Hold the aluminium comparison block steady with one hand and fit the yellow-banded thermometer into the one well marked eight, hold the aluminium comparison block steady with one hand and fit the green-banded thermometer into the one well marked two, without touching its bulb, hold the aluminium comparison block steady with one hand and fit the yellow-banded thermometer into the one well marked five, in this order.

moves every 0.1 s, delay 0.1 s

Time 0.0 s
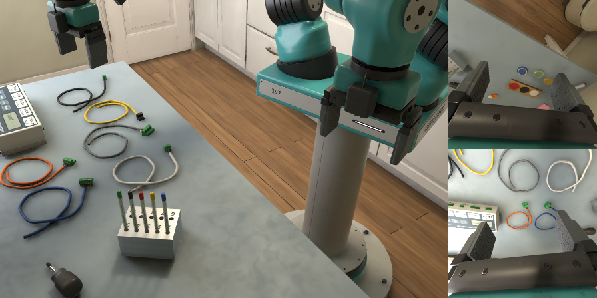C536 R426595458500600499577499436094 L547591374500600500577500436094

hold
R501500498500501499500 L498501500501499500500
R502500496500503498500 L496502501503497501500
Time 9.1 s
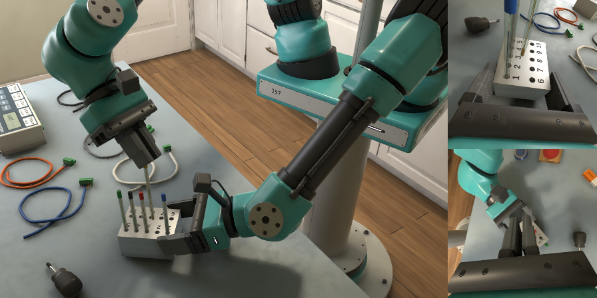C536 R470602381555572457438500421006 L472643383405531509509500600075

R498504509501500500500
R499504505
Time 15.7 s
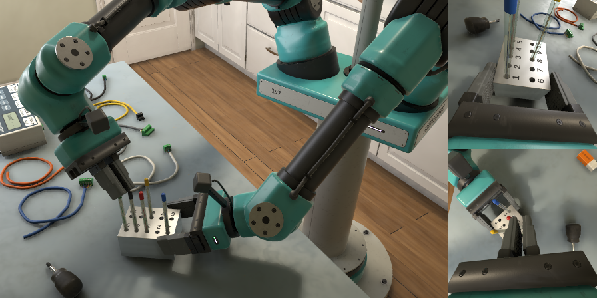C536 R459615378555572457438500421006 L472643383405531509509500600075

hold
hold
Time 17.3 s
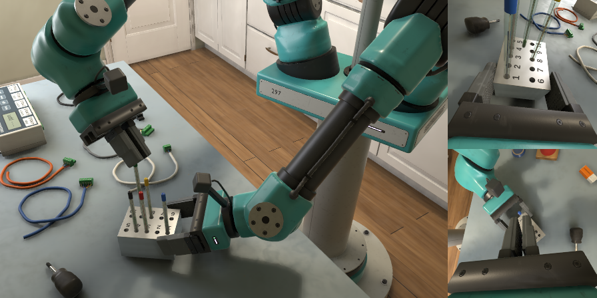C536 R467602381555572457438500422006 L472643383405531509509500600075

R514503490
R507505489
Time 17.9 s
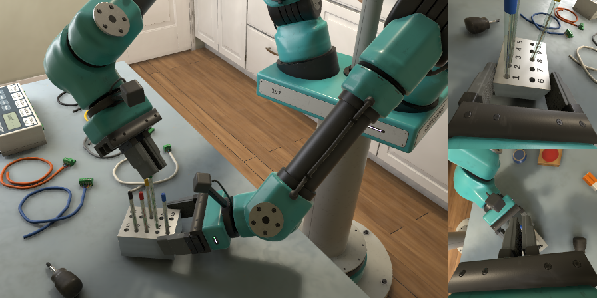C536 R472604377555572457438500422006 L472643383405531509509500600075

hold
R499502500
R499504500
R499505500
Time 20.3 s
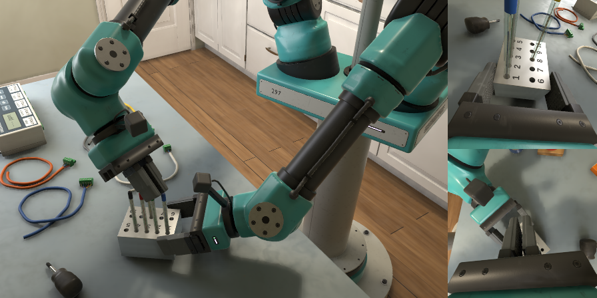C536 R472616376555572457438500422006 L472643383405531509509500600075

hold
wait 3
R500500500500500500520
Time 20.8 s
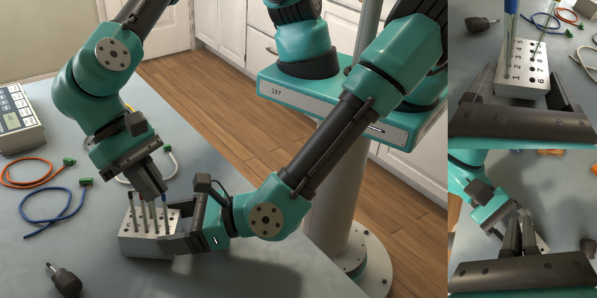C536 R472616376554572457438500422006 L472643383405531509509500600075

hold
hold
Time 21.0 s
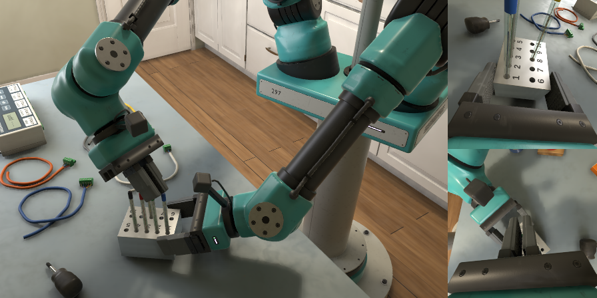C536 R472616376554572457438500422011 L472643383405531509509500600075

hold
hold
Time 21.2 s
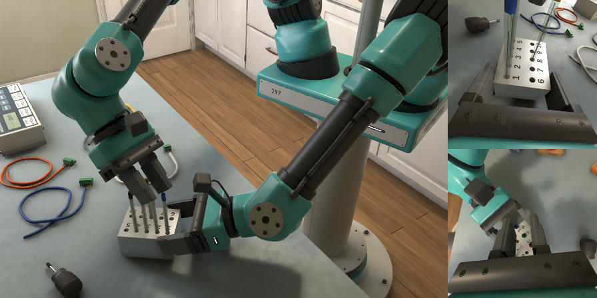C536 R472616376554572457438500422026 L472643383405531509509500600075

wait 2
R500497500
R500494500
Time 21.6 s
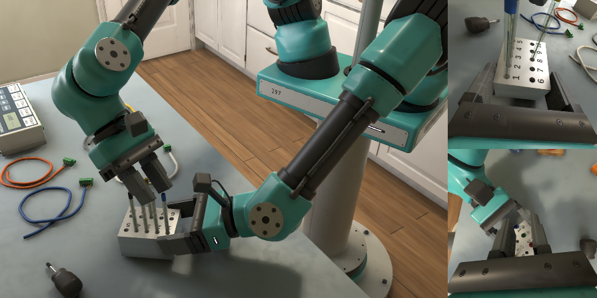C536 R472615376555572457438500422026 L472643383405531509509500600075

R500489500
R499487501
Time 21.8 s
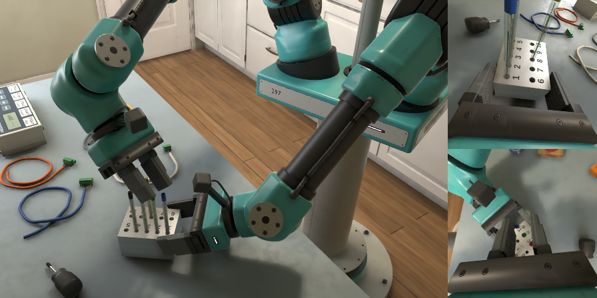C536 R472614376554572457438500422026 L472643383405531509509500600075

R498488506
R496491511
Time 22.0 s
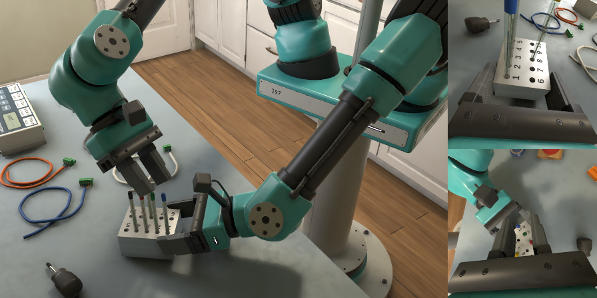C536 R472611377554572457438500422026 L472643383405531509509500600075

R494494515
R493500516
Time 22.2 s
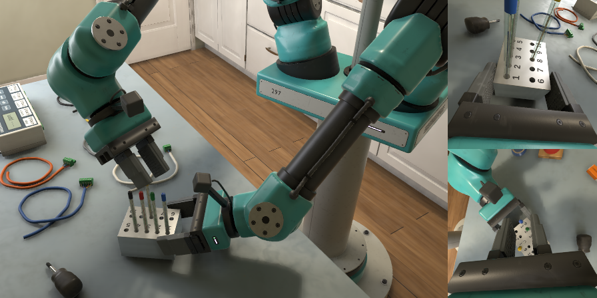C536 R471609380554572457438500422026 L472643383405531509509500600075

R494504514
R495507511
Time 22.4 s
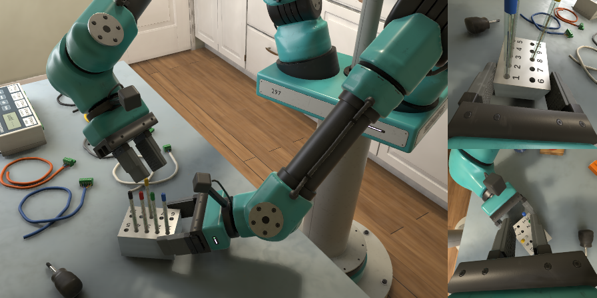C536 R469609383554572457438500422026 L472643383405531509509500600075

R498505506
hold
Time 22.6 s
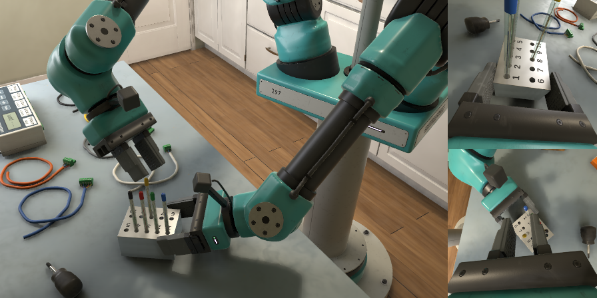C536 R469611385554572457438500422026 L472643383405531509509500600075

hold
hold
R500502500500500500493
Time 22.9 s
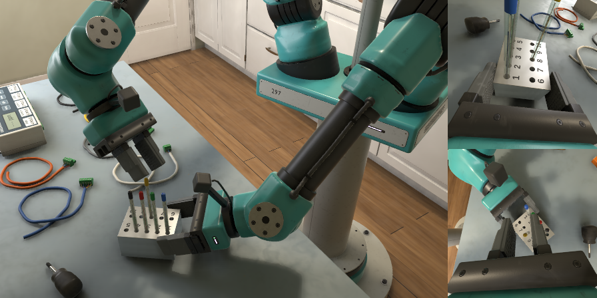C536 R469611385554572457438500422026 L472643383405531509509500600075

R500505500
R499507501
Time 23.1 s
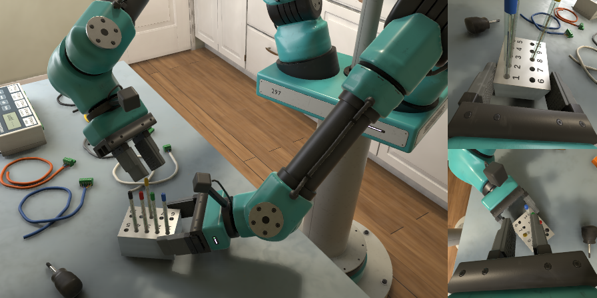C536 R469611385554572457438500422026 L472643383405531509509500600075

R500508501
R500507500
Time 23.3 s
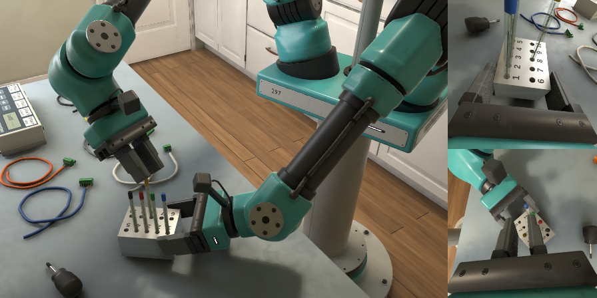C536 R469613385555572457438500422019 L472643383405531509509500600075

R500506499
hold
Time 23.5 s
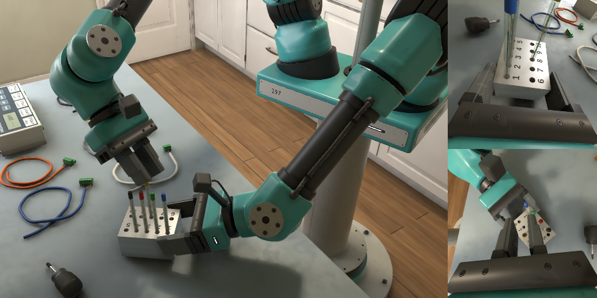C536 R469614385554572457438500422019 L472643383405531509509500600075

hold
R500500500499500500481
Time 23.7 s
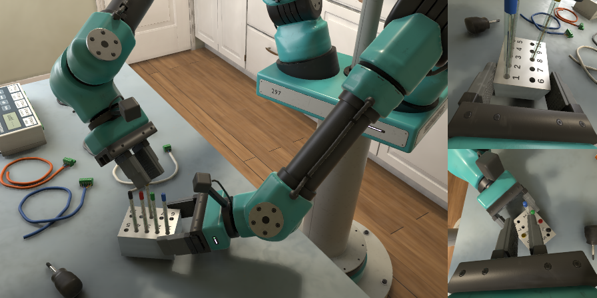C536 R469615385554572457438500422019 L472643383405531509509500600075

hold
hold
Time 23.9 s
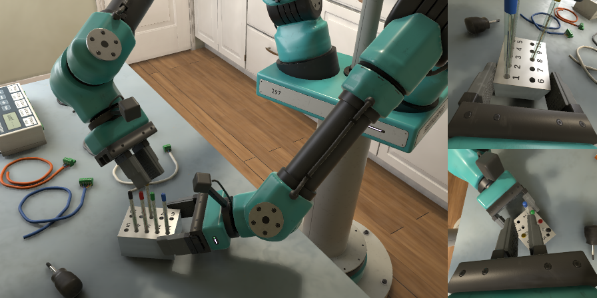C536 R469615385554572457438500422015 L472643383405531509509500600075

hold
hold
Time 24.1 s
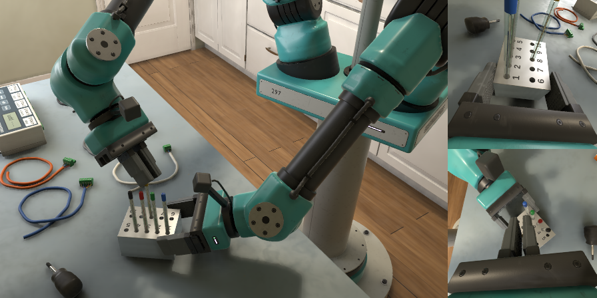C536 R468615385554572456438500422006 L472643383405531509509500600075

R500496500
R500491500
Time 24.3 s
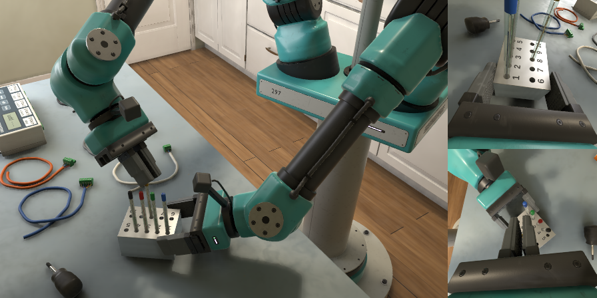C536 R468615385554572456438500422006 L472643383405531509509500600075

R500484500
R500480500
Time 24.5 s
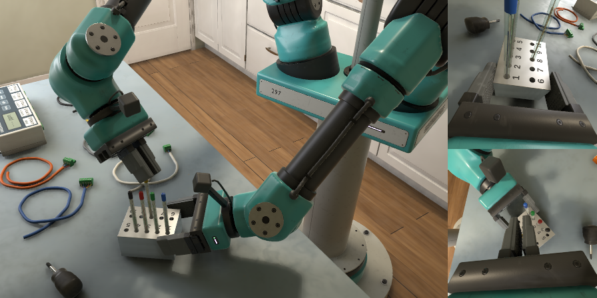C536 R469613385555572456438500422006 L472643383405531509509500600075

R500479500
R500481500
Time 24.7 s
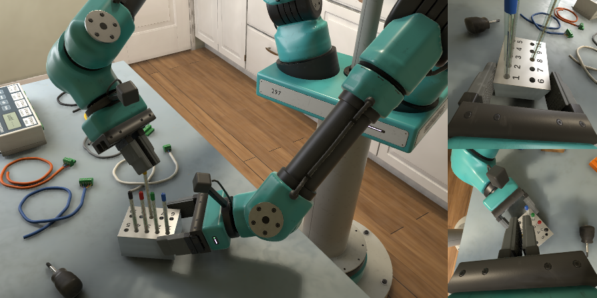C536 R469607385554572456438499422006 L472643383405531509509500600075

R498486497
R495491493
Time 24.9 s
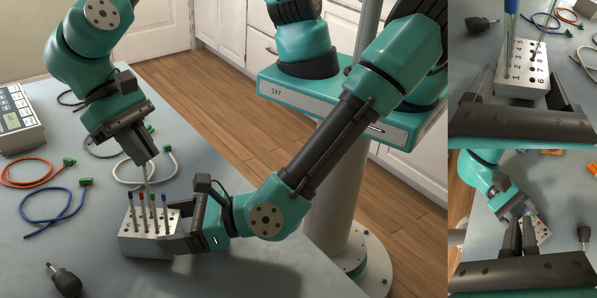C536 R469604385554572456438499422006 L472643383405531509509500600075

R491495491
R486498491
